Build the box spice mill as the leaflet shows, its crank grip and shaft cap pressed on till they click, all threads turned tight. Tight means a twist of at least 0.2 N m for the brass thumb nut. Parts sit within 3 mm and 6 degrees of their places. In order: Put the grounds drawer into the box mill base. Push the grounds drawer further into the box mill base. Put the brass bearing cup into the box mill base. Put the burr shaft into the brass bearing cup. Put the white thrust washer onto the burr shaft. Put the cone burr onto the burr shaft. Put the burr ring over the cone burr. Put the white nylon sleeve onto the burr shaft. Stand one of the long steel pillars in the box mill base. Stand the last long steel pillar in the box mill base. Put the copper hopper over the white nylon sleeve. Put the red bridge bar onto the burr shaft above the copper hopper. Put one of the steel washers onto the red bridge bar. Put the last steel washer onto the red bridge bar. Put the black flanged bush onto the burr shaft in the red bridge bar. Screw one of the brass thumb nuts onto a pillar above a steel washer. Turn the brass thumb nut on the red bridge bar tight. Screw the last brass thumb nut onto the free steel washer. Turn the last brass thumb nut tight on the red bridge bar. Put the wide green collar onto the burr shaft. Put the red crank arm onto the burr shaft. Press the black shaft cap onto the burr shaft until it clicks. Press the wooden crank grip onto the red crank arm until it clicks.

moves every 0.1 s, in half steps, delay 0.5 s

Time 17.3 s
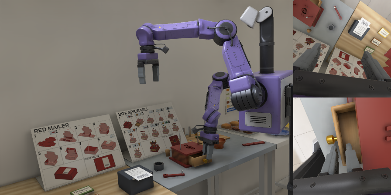C509 R569633581484598492454500589020e609541653 L502529556500600500440500420094e585480544

R499422468
R501466436
R501522420
R501564426
R499586448
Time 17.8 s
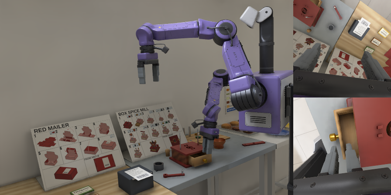C509 R569624580484598492454500589020e610537655 L502529556500600500440500420094e585480544

R501590472500500500500
R500570494e490534478
R494540512
R488514522
R485502530
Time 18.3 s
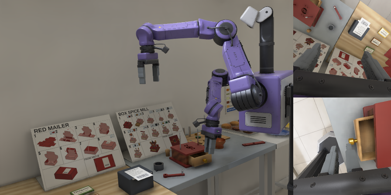C509 R569623566485599492454500589020e605536645 L502529556500600500440500420094e585480544

R483500534
R479500540
R481500538
R485500532
R488500522
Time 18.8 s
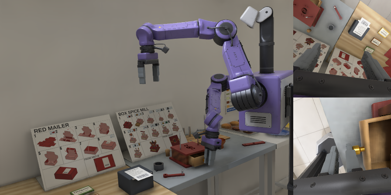C509 R568635567485599492454500589020e603543641 L502529556500600500440500420094e585480544

R492500516
R494500510
hold
hold
hold
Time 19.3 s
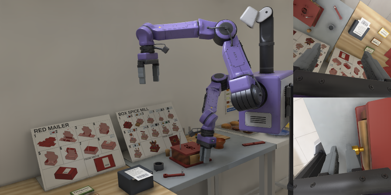C509 R564635575485598492454500589020e605543646 L502529556500600500440500420094e585480544

R500500500500500500506
hold
hold
hold
hold
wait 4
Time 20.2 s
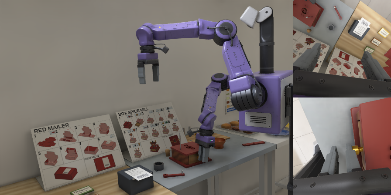C509 R563635576485599492454500589020e605543647 L502529556500600500440500420094e585480544

R502500496
R506494490
R506464490
R504428494
R504400504500496500500
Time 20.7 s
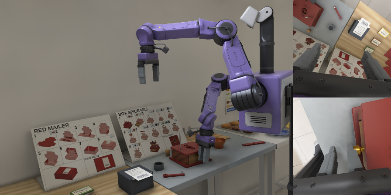C509 R563635576485599492454500589025e605543647 L502529556500600500440500420094e585480544

R510392518500490498500
R525412548502482498500
R539440577502474496500
R550474599502468496500
R550496611502466496500
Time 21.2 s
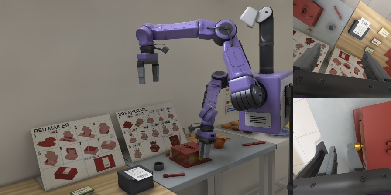C509 R564626574485598492454500589026e606539647 L502529556500600500440500420094e585480544

R544512615504462496500
R534516619504460496500
R524518620504458496500
R520518622504456494500
R516518624506454494500
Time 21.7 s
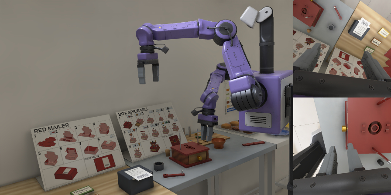C509 R571611589487599490439500579026e616528660 L502529556500600500440500420094e585480544

R512518626506452496500
R506518624506452498500
R504518624506450498500
R502516624506452498500
R500516624506452498500
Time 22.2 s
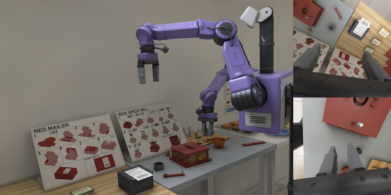C509 R578614616493599490416500555026e634527676 L502529556500600500440500420094e585480544

R498516624506452498500
R498518624506454500500
R496518624506456500500
R496518624506456500500
R496516624506458500500
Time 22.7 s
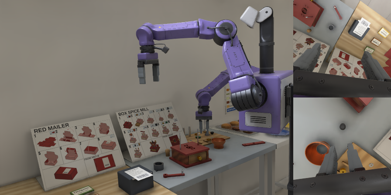C509 R579618645498600492402500519026e647528683 L502529556500600500440500420094e585480544

R498516624506462502500
R496516622506466502500
R496518620506468502500
R496528606504472502500
R496536588504478502500
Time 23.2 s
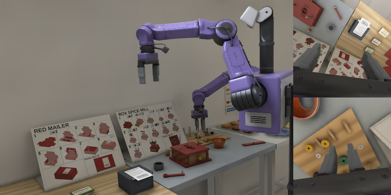C509 R578622674501600496402500482026e653530685 L502529556500600500440500420094e585480544

R497530554
R498516524502494500500
hold
hold
hold
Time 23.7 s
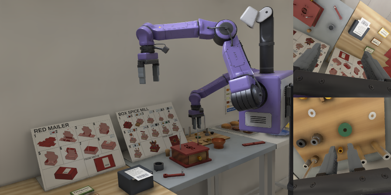C509 R578627701500600499409500458026e652534686 L502529556500600500440500420094e585480544

hold
hold
R500518500
R500536498
R500544498
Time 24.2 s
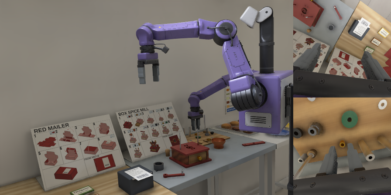C509 R578630706500600500411500454026e650538686 L502529556500600500440500420094e585480544

R498534500
R500520500
hold
hold
hold
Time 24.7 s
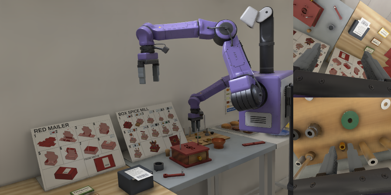C509 R578634706500600500411500454026e649539686 L502529556500600500440500420094e585480544

hold
R498500500500500500474
hold
R500500500
hold
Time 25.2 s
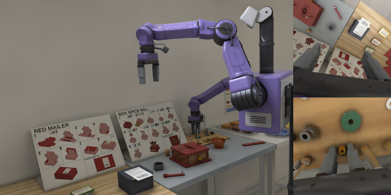C509 R578638706500600500411500454026e648542686 L502529556500600500440500420094e585480544

R502494500
R500462500
R500426498
R498398482
R499396460
R499416426
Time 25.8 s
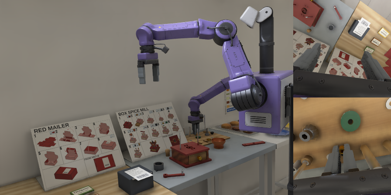C509 R578638706500600500411500454012e648542686 L502529556500600500440500420094e585480544

R498444398
R498472380
R496488374
R492498372
R488502372
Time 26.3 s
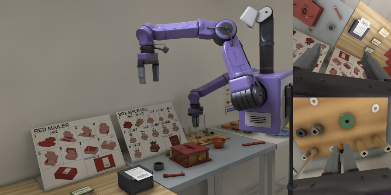C509 R577622703500600500411500454012e653533686 L502529556500600500440500420094e585480544

R482504374
R476504374
R468504377
R462504377
R458504379
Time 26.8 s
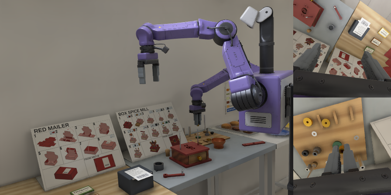C509 R576614677500600501411500454012e653526684 L502529556500600500440500420094e585480544

R456504381
R452504383
R450504383
R446504385
R446504387
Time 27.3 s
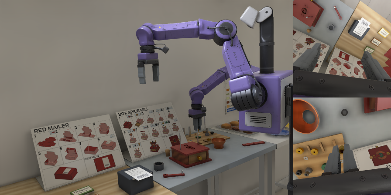C509 R570615648501600500411501454012e639525679 L502529556500600500440500420094e585480544

R446502393
R452502407
R467500439
hold
hold
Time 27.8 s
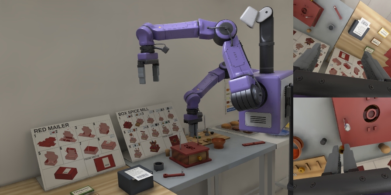C509 R559616621501600500411501454012e621527665 L502529556500600500440500420094e585480544

hold
hold
R500502500
R500506498
R500510498
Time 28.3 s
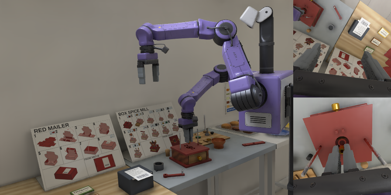C509 R550617602501600500411501454012e610531652 L502529556500600500440500420094e585480544

R502512498
R502512498
R502512498
R502512496
R500512498
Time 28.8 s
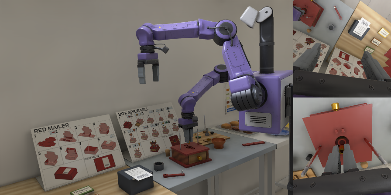C509 R550617603500600500411500454012e610531652 L502529556500600500440500420094e585480544

R500512498
R500510500
R502508500
R502506502
R500506500
